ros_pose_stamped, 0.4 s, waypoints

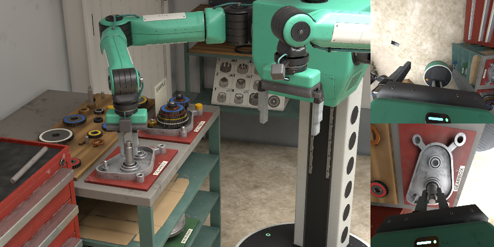R 595 -298 67, 0 -1 -100, -56 83 -1, 25. L 675 237 306, 0 0 -100, 0 -100 0, 110. Base. Camera 1765 771 836, -74 -55 -40, -58 81 -3
right_pose: {position: {x: 0.5948, y: -0.2979, z: 0.0671}, orientation: {x: -0.292, y: 0.957, z: -0.004, w: 0.000}}
right_gripper: {position: 0.0246}
left_pose: {position: {x: 0.6751, y: 0.2367, z: 0.3065}, orientation: {x: -1.000, y: -0.001, z: 0.001, w: 0.000}}
left_gripper: {position: 0.1100}
base: {forward: 0.0000, left: 0.0000, turn_left: 0.000}

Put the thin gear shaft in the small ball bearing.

right_pose: {position: {x: 0.5948, y: -0.2979, z: 0.0691}, orientation: {x: -0.291, y: 0.957, z: -0.002, w: -0.004}}
right_gripper: {position: 0.0383}
left_pose: {position: {x: 0.6747, y: 0.2365, z: 0.3064}, orientation: {x: -1.000, y: -0.001, z: 0.001, w: 0.000}}
base: {forward: 0.0000, left: -0.0001, turn_left: 0.000}
